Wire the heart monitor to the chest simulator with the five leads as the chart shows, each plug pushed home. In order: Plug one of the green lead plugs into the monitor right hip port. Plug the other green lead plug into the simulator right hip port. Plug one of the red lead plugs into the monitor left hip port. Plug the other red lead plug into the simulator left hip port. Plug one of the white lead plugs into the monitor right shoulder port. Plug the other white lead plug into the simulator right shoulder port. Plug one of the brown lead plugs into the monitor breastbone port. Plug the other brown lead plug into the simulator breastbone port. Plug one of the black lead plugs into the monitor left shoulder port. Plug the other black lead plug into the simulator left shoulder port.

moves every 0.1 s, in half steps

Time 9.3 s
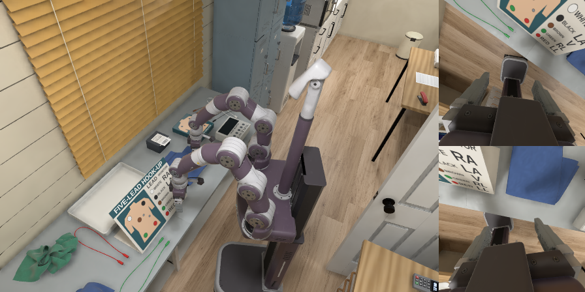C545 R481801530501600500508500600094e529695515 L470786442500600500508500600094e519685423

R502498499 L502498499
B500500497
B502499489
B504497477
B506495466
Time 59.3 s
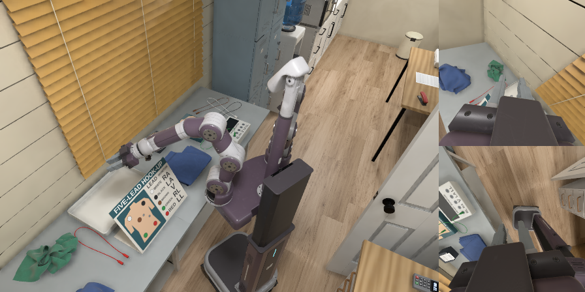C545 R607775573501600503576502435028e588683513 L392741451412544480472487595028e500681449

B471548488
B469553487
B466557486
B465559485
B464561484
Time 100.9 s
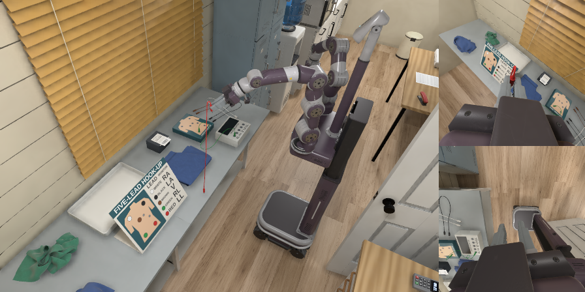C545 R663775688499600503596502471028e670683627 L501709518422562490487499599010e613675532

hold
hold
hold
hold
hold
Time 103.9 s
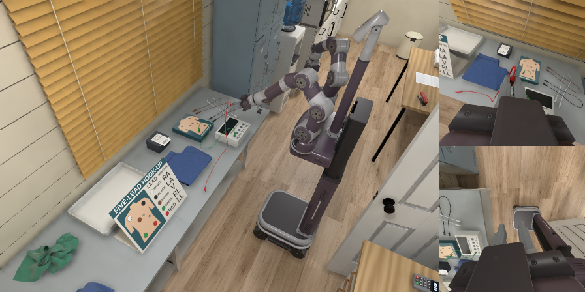C545 R663775688499600504596502471028e670683626 L530769599420554526531501595011e610687549

L559560618504520503500
L557564615502520504500
L556570613502520504500
L555576611504518503500
L552580606503516501500e495564587
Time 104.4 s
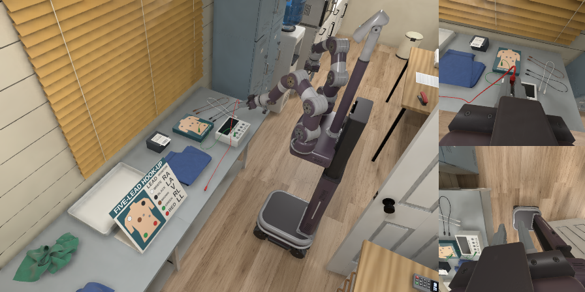C545 R663775689499600504596502471028e670683626 L544787630424552539546500589011e607701569

L551586600503516501500e496568589
Re500498500 L547592593501514502500e502582583
L545602585501512502500
L538610573503510501500
L532616558503508501500
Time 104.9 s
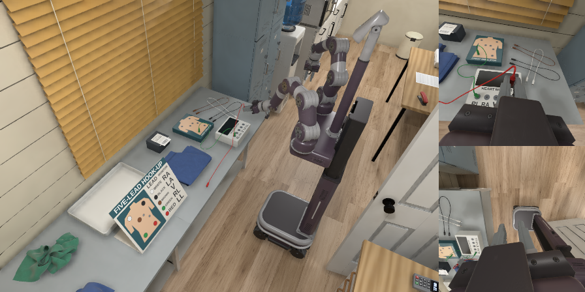C545 R663775689499600503596502471028e670683627 L556814654427550547554500584011e608723591

L524614539
L516606525
L509590513
L506572503
Re499498503 L504550498500502500500e501554497
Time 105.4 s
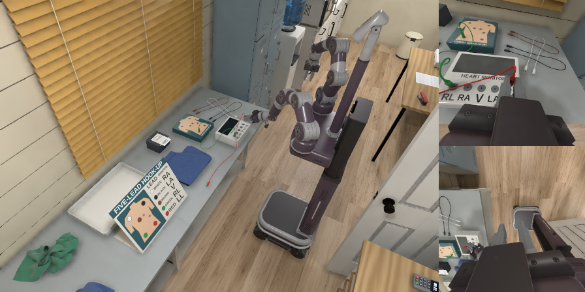C545 R663775689499600503596502471028e670683626 L559837660428550548555500583011e609748599

Re499496503 L500534496e500538491
hold
L498504496
hold
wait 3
L500498496
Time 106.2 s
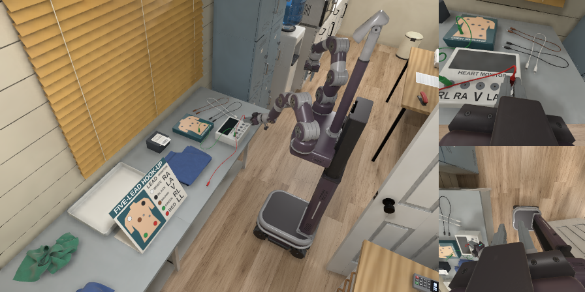C545 R663775689499600503596502471028e670683627 L559842660428550548556500583011e609753598

L500496496
hold
hold
hold
L501502497
L498504496
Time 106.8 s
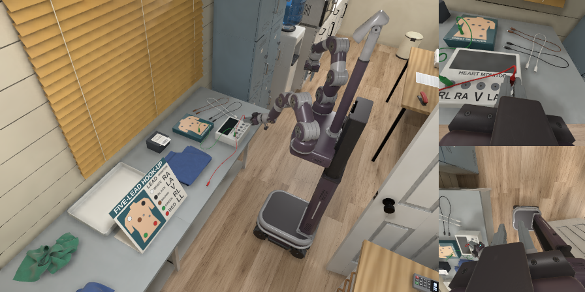C545 R663775689499600503596502471028e670683627 L559842660428550548556500583011e609753598

Re500498500 L496506497e501512493
L496508497e500514491
Re500500500 L499508498e502514495
L501508497
L501508497
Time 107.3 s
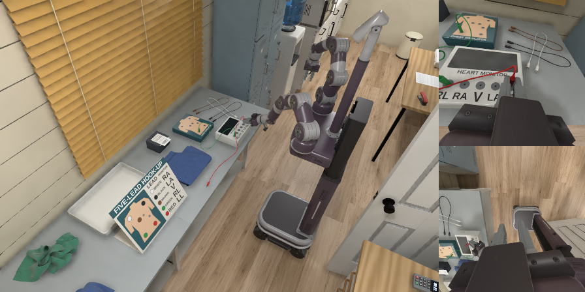C545 R663775689499600503596502471028e670682627 L558844660428550548556500583011e609756597

L501510497
L501510497
L501510497
L503514496
L503514496
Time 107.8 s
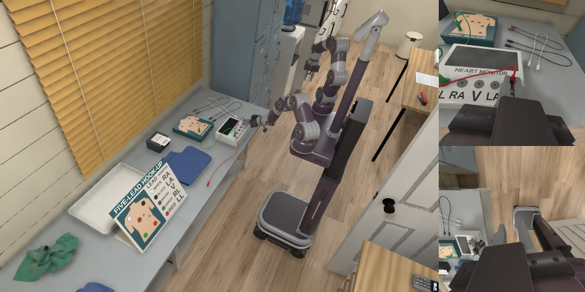C545 R663775689499600503596502471028e670682627 L558847660428549548556500583011e609759597

L503516496
L503516496
L502520495
L502522495
L502522495
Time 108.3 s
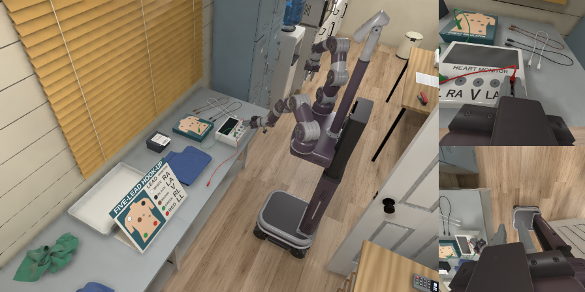C545 R663775688499600503596502471028e670682627 L558849660427548549556500583011e609762597

L499500498499500498500
L501500497
L501500497498500496500
hold
hold
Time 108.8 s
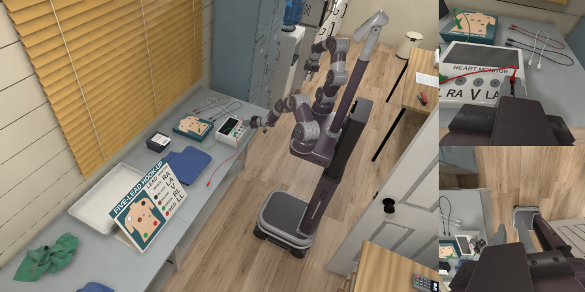C545 R663775689499600503596502471028e670683627 L558848660427549548555500583011e609761597

hold
L503500496498500496500
L503498496
hold
hold
hold
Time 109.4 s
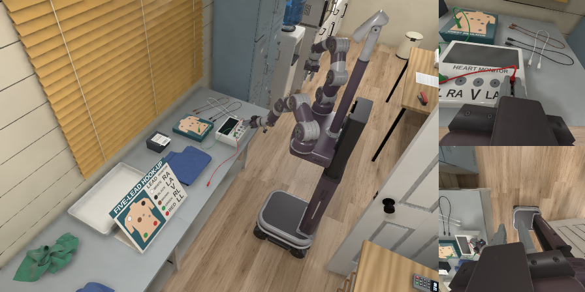C545 R663775689499600503596502471028e670682627 L558848660428550548555500583011e609761597

L503500496500500500510
L503500496500500500508
L503494496
L513482491
Re501502502 L526468481e518468483
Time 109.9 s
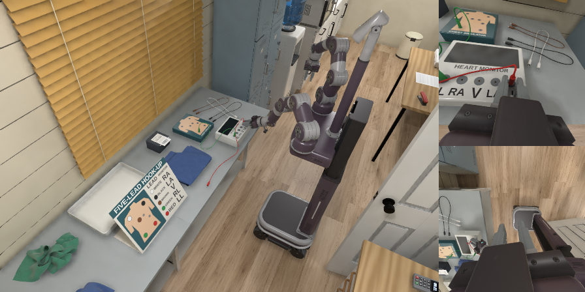C545 R663775689499600503596502471028e670682627 L560847659428550548556500583019e610759597

Re500504500 L537452473e528456468
Re500504500 L544438469500500500510e532446459
Re500504500 L539424472e530436456
Re500504500 L526412481e523428462
L508410493
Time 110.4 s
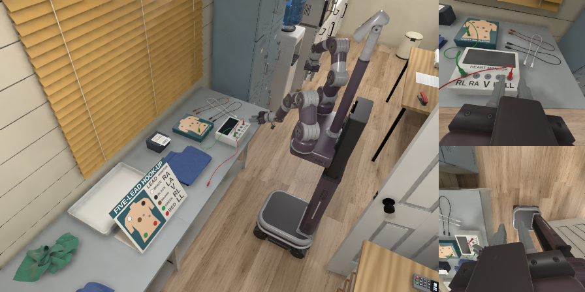C545 R663775688499600503596502471028e670683627 L569830652429550549556499583029e617744587

L495414503
L489424506
L489438506
L491454505
L494470501
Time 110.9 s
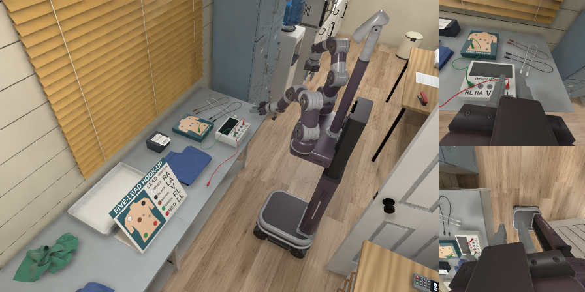C545 R663775689499600503596502471028e670683626 L568813654428550549556500583029e617730583

L496484497
hold
L499498498
hold
B501500501
B507498504
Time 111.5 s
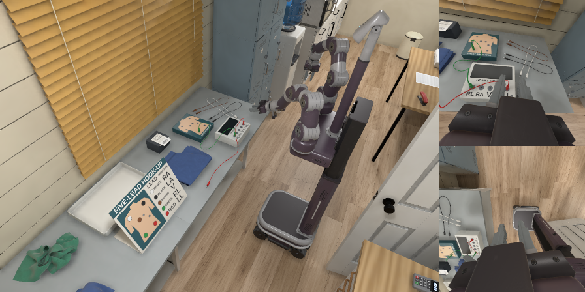C545 R663775689499600503596502471028e670683626 L567811654428550548556500583029e616729582

B518493512
B532489520
B544485527
R488504508 B553483533
B557481536
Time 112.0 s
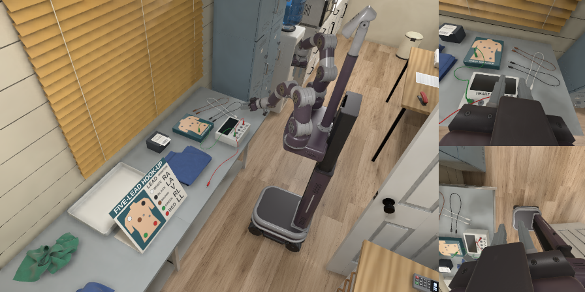C545 R641775702499600503598502479028e652683641 L548811660424550542549500587029e602730593

B559481537
B557482536
B551484532
Re498494505 Le501502502 B543486527
B532489520
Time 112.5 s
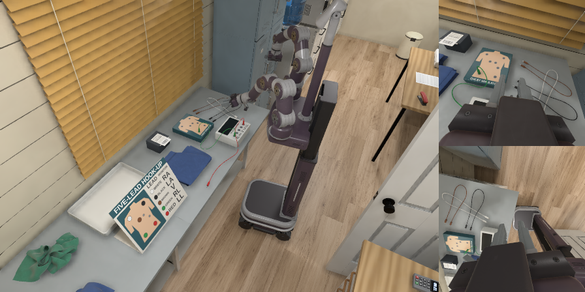C545 R603775720499600503600501491028e623683660 L516811666420550533538500593029e579729606

B518494512
hold
hold
hold
hold
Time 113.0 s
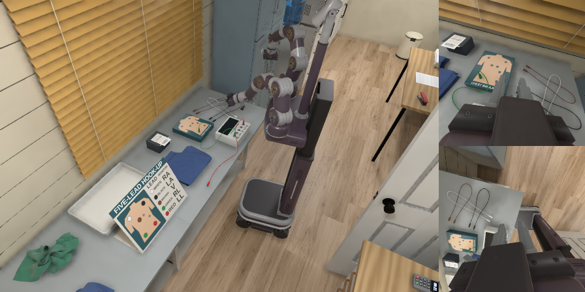C545 R598775721498600503600502493028e617682663 L512810666419550531536500593029e575729608

hold
hold
hold
hold
L502474485496500501509
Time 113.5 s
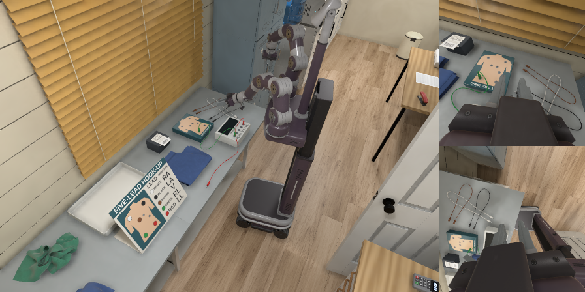C545 R597775722499600503600502493028e617683663 L511811667419550531536500593029e575729608

L499458469492500500500
L496468437481502499500
L495490402470502498500
L493508381460504499500
L493520375453504497500
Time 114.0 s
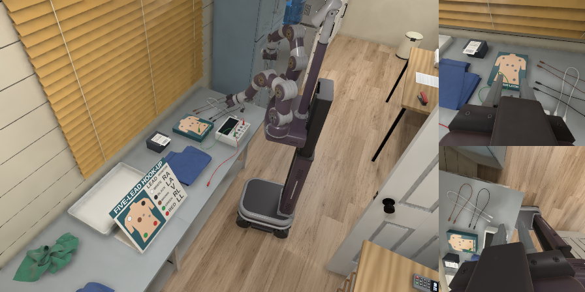C545 R597775722499600503600502493028e617683663 L510806648420556522538519590038e575719599

L494526377446506495500
L495528381444506493500
L494528385443508489500
L495526389442510486500
L495526389441510484500
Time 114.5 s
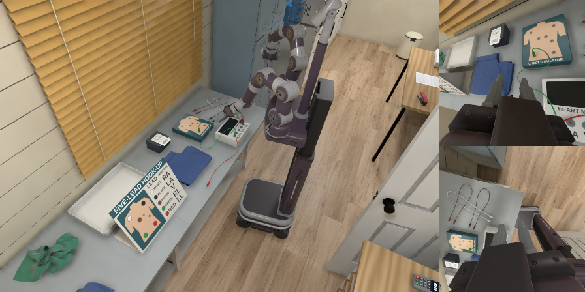C545 R597775722499600503600502493028e617683663 L508814618426567497548556567038e570714594

L496526391443512481500
L496528393443512477500
L495526397445512474500
L495526397446514472500
L497526397448516471500
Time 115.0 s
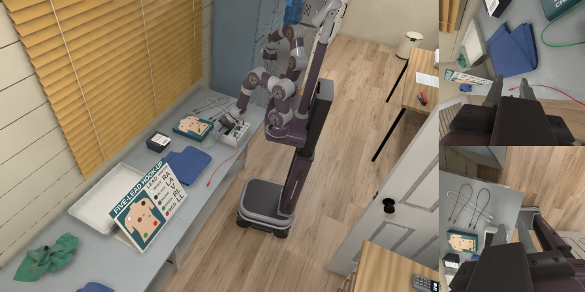C545 R597775722498600503600502493028e617683663 L506821590439573470568568527038e559714593

L497528397451516468500
L497530397453514466500
L495532395455514465500
L497536395458514462500
L497542395462514461500
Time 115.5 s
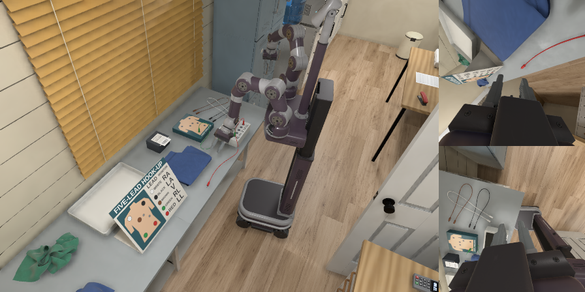C545 R597775722498600503600502493028e617683663 L505828566454572448586550494038e543721588

L497548395464512461500
L497560395466512462500
L496572401471512463500
L495580418477510469500
L495582441483506476500
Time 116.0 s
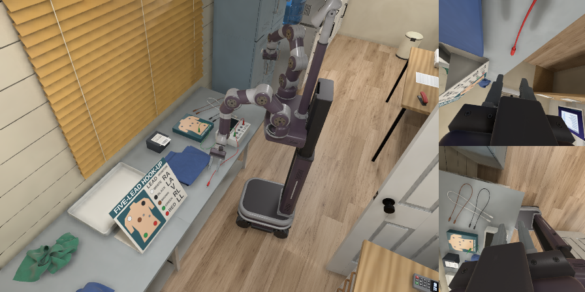C545 R597775722498600503600502493028e617683663 L503847538474567430596509474038e528741576

L493574469489504484500
L490562488493504491500
L490546501
L493530506
L497514505
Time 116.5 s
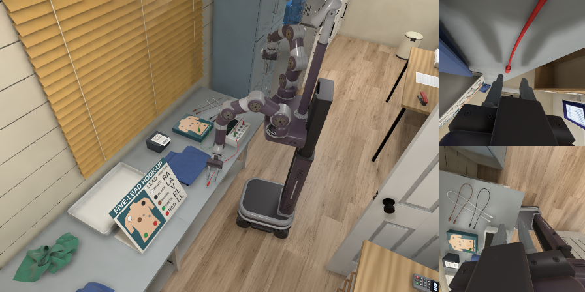C545 R597775722499600503600502493028e617683663 L500862534478564426596500472038e525758575

hold
L500500500
hold
L501500498500500500491
L497500497
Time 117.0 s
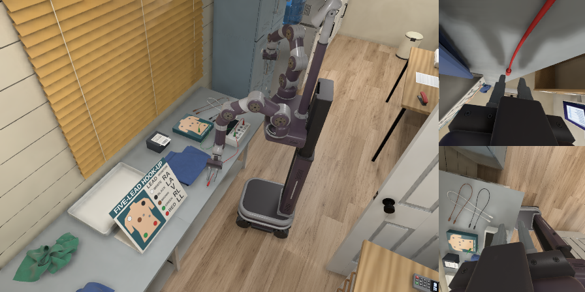C545 R597775722499600503600502493028e617683663 L500863534478564427596500471029e525758575

L495502497
L493504498
L493506496
L494506495
L495504497
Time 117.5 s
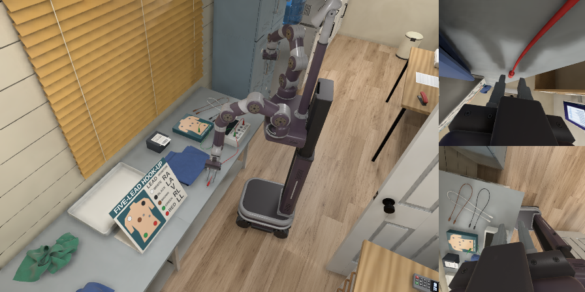C545 R597775722499600503600502493028e617683663 L498864533478564426596500471029e524760574

L495504497
L497508497
L499508496
L501506496
L501504498
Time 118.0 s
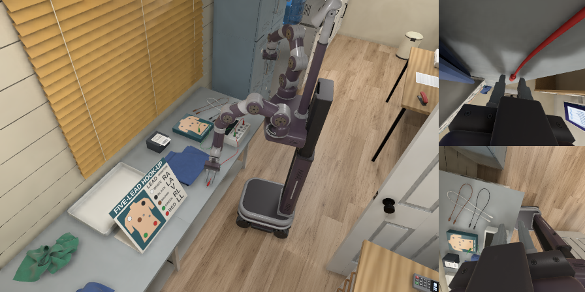C545 R597775722499600503600502493028e617683663 L497866533478564426596500471029e524762573

L501504498
L499506498
L501506496
L501504496
L502498499
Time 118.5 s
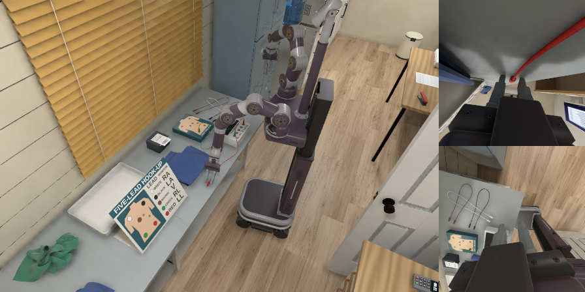C545 R597775722499600503600502493028e617683663 L497867532478564426596500471029e524764573

hold
hold
hold
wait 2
L501498498500500500471
hold
